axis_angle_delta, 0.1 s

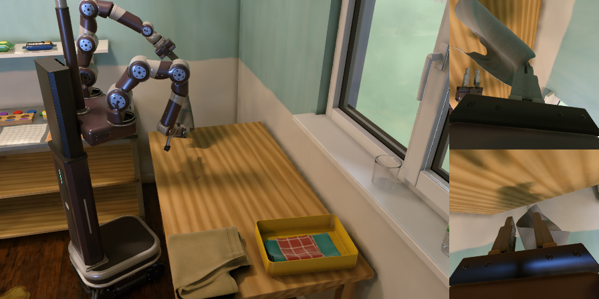R 369 -181 139, 66 48 -57, -61 79 -4, 33. L 462 -32 462, 56 -31 -77, 67 -37 64, 3. Base. Camera -583 -1749 1074, 54 69 -49, 79 -61 1

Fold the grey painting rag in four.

right position: -1.0 0.9 1.5; rotation: 0.76 -0.65 -0.10 5.1
left position: 0.0 -0.9 0.8; rotation: 0.30 -0.57 -0.77 3.9; gripper: 0.4
base: 0.0 0.0 0.0
